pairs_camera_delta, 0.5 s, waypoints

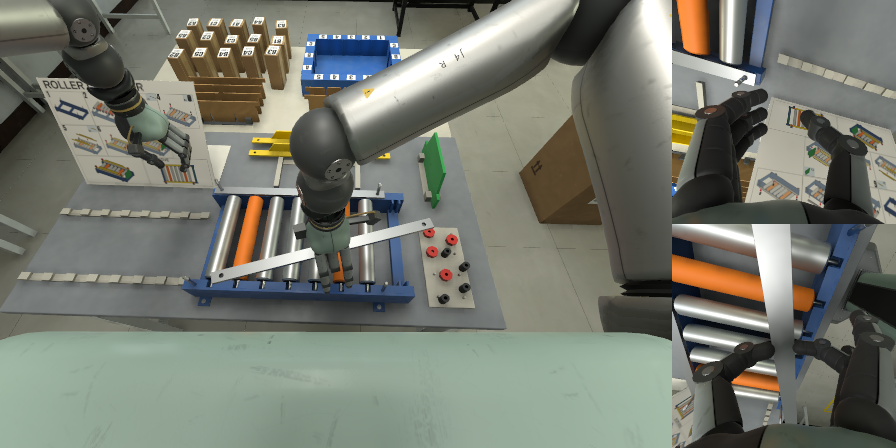R -17 56 562, -1 46 89, 26 86 -44, 18, tips 0 -19 128, 23 79 145, 0 17 130, -23 78 145. L -401 -153 641, 0 50 87, -98 15 -9, 38, tips 0 29 145, 23 -27 147, 0 -27 147, -23 -27 146. Base. Head 0 60. Camera 680, 0 -50 -87

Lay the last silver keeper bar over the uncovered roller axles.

R: position x=-97 y=+58 z=-6 rotation rx=+0.4 ry=+7.8 rz=+14.4 grip=-15 thumb thumb_x=+0 thumb_y=+11 thumb_z=-6 index index_x=+0 index_y=+0 index_z=+0 middle middle_x=+0 middle_y=-19 middle_z=-11 ring ring_x=+0 ring_y=+0 ring_z=+0 | L: position x=+0 y=+0 z=+0 rotation rx=-0.1 ry=+0.0 rz=+0.0 grip=+1 thumb thumb_x=+0 thumb_y=+0 thumb_z=+0 index index_x=+0 index_y=+0 index_z=+0 middle middle_x=+0 middle_y=+0 middle_z=+0 ring ring_x=+0 ring_y=+0 ring_z=+0 | base forward=+0 left=+0 turn_left=+0.0
